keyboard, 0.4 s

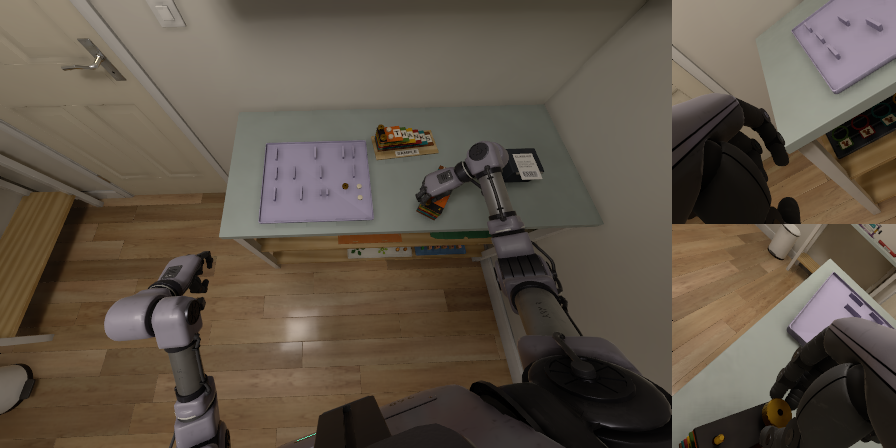R 325 705 360, 0 100 0, -98 0 -17, 22, tips 15 26 124, 22 63 125, 5 63 125, -11 40 66, -27 38 59. L -359 638 95, 0 100 0, 15 0 -99, 15, tips 15 -25 109, 23 -67 109, 5 -43 74, -11 -40 66, -27 -38 59. Base. Head -17 69. Camera 784, 0 93 36, 100 0 0

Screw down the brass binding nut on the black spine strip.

R> d1 s1 e36 x20 thumb 1 16 -3 index 0 -2 -2 middle 0 -7 -2 ring 0 0 -2 little 0 0 -3
